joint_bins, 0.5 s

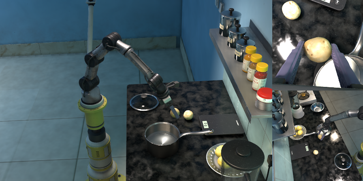R joints 35 21 16 90 29 38 110, 466 -241 135, 42 7 -90, 23 -97 3, 53. Camera 290 -1647 1239, -1 83 -56, 100 -2 -5

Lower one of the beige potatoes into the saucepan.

157 124 125 130 124 116 169 140
